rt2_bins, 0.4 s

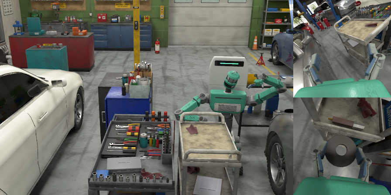R 633 -261 135, 71 8 -70, 11 -99 0, 76. L 549 199 680, 89 -38 -26, -44 -88 -19, 116. Base. Camera 3663 -380 1643, -93 -14 -33, -15 99 0

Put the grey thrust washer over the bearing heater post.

0 75 132 185 128 129 130 107 128 128 128 128 128 128 0 128 128 128
